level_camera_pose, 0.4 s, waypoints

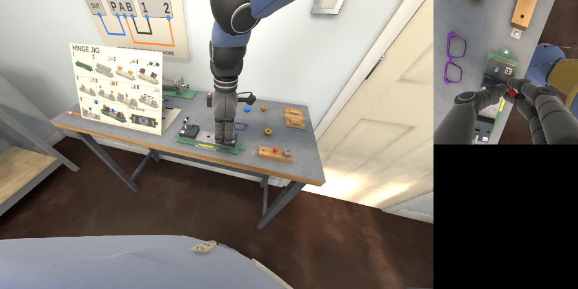R 21 358 356, -1 100 -1, -2 -1 -100, 0, tips 0 -9 175, 15 12 179, -15 6 177. Base. Camera 426, 0 75 66, 100 0 0
R505590339499600499498499400000t500500500i500500500m500500500 B500500500

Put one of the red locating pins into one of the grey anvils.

R506590339499600499499499400000t500503499i500493497m500497499
